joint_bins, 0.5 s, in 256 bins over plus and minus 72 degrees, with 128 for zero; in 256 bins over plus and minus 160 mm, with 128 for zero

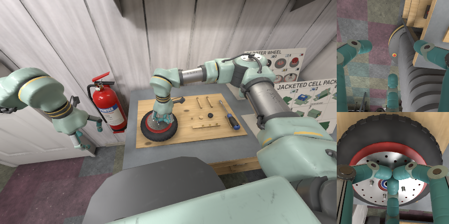R joints 92 25 -100 106 -121 97 78, 460 -74 76, 1 0 -100, -90 43 -1, 4, tips 0 -11 133, 8 4 133, -9 5 133. L joints 98 54 -94 127 -120 108 -19, 393 241 148, 1 0 -100, 54 -84 0, 70, tips 0 43 147, 37 -21 147, -37 -21 147. Torso joints 393. Base. Head -13 49. Camera 102 -16 564, 63 -14 -76, -22 -98 0

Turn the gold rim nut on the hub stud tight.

123 128 135 128 121 136 172 31 128 130 126 126 126 125 130 127 125 128 128 128 128 128 128 128 125 128 128 128 128 128 128 128 128 128 128 128 128 128 128 128
